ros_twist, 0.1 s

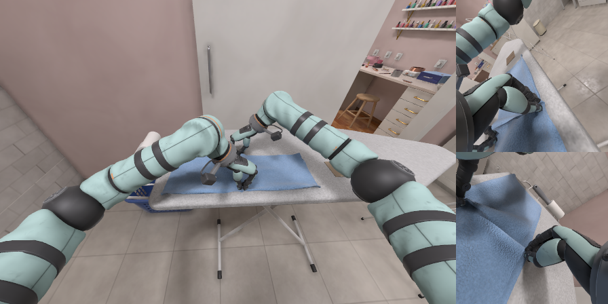R 651 -76 891, 0 1 -100, 14 99 1, 0, tips 14 39 102, 18 49 104, 6 37 103. L 503 -72 894, 0 -1 -100, -12 99 -1, 0, tips 12 -31 106, 17 -42 105, 3 -41 106. Camera 235 -6 1247, 77 -6 -64, -6 -100 2

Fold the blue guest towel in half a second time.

right_twist: {linear: {x: 0.000, y: 0.000, z: 0.000}, angular: {x: 0.00, y: 0.00, z: 0.00}}
right_gripper: {position: 0.000}
right_thumb: {thumb_x: 0.000, thumb_y: 0.000, thumb_z: 0.000}
right_index: {index_x: 0.000, index_y: 0.000, index_z: 0.000}
right_middle: {middle_x: 0.000, middle_y: 0.000, middle_z: 0.000}
left_twist: {linear: {x: 0.000, y: 0.000, z: 0.000}, angular: {x: 0.00, y: 0.00, z: 0.00}}
left_gripper: {position: 0.000}
left_thumb: {thumb_x: 0.007, thumb_y: -0.025, thumb_z: -0.012}
left_index: {index_x: -0.002, index_y: 0.021, index_z: -0.011}
left_middle: {middle_x: 0.000, middle_y: 0.000, middle_z: 0.000}
